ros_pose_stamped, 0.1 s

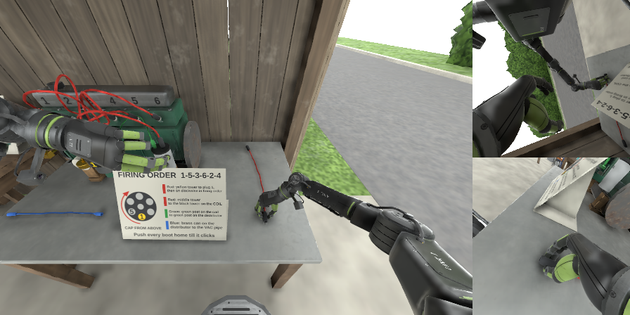R 463 -129 16, -20 6 -98, 12 99 3, 14, tips 15 32 124, 25 60 126, 7 61 125, -10 41 57, -22 40 53. L 384 190 447, 65 -58 -50, 67 74 0, 68, tips 14 -5 124, 24 -88 125, 7 -89 125, -10 -40 66, -21 -39 60. Base. Head 0 41. Camera 106 1 678, 75 0 -66, 0 -100 0
right_pose: {position: {x: 0.4629, y: -0.1289, z: 0.0160}, orientation: {x: -0.058, y: -0.993, z: -0.023, w: 0.104}}
right_gripper: {position: 0.0141}
right_thumb: {thumb_x: 0.0154, thumb_y: 0.0316, thumb_z: 0.1242}
right_index: {index_x: 0.0245, index_y: 0.0599, index_z: 0.1256}
right_middle: {middle_x: 0.0066, middle_y: 0.0615, middle_z: 0.1249}
right_ring: {ring_x: -0.0097, ring_y: 0.0407, ring_z: 0.0573}
right_little: {little_x: -0.0215, little_y: 0.0404, little_z: 0.0526}
left_pose: {position: {x: 0.3841, y: 0.1898, z: 0.4466}, orientation: {x: 0.309, y: 0.808, z: -0.179, w: 0.468}}
left_gripper: {position: 0.0684}
left_thumb: {thumb_x: 0.0144, thumb_y: -0.0051, thumb_z: 0.1239}
left_index: {index_x: 0.0236, index_y: -0.0883, index_z: 0.1252}
left_middle: {middle_x: 0.0066, middle_y: -0.0888, middle_z: 0.1253}
left_ring: {ring_x: -0.0100, ring_y: -0.0400, ring_z: 0.0662}
left_little: {little_x: -0.0209, little_y: -0.0386, little_z: 0.0597}
base: {forward: 0.0000, left: 0.0000, turn_left: 0.000}
head: {pan: 0.000, tilt: 0.720}

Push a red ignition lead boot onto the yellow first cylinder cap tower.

right_pose: {position: {x: 0.4613, y: -0.1307, z: 0.0291}, orientation: {x: -0.056, y: -0.991, z: -0.039, w: 0.119}}
right_gripper: {position: 0.0001}
right_thumb: {thumb_x: 0.0174, thumb_y: 0.0526, thumb_z: 0.1172}
right_index: {index_x: 0.0215, index_y: 0.0489, index_z: 0.1216}
right_middle: {middle_x: 0.0060, middle_y: 0.0528, middle_z: 0.1211}
right_ring: {ring_x: -0.0097, ring_y: 0.0417, ring_z: 0.0564}
right_little: {little_x: -0.0215, little_y: 0.0414, little_z: 0.0506}
left_pose: {position: {x: 0.3843, y: 0.1868, z: 0.4425}, orientation: {x: 0.309, y: 0.808, z: -0.179, w: 0.468}}
left_gripper: {position: 0.0513}
left_thumb: {thumb_x: 0.0154, thumb_y: -0.0191, thumb_z: 0.1239}
left_index: {index_x: 0.0236, index_y: -0.0763, index_z: 0.1252}
left_middle: {middle_x: 0.0066, middle_y: -0.0768, middle_z: 0.1252}
left_little: {little_x: -0.0209, little_y: -0.0385, little_z: 0.0591}
base: {forward: 0.0000, left: -0.0001, turn_left: 0.000}
